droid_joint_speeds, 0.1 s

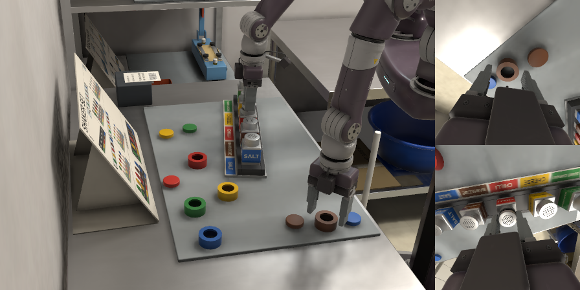R joints -26 45 23 68 -4 44 23, 502 14 120, 2 -5 -100, 10 -99 5, 38. L joints 40 30 42 95 -1 12 20, 317 406 46, 0 1 -100, 85 -52 0, 66. Torso joints 753. Base. Camera 518 1411 796, 4 -86 -51, -100 -6 2

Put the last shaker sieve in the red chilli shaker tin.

[0.00, 0.02, 0.01, -0.01, 0.00, -0.02, 0.01, 0.70, 0.01, 0.08, 0.02, -0.06, 0.00, -0.04, -0.01, 0.29, 0.000, 0.000, 0.000, 0.00]
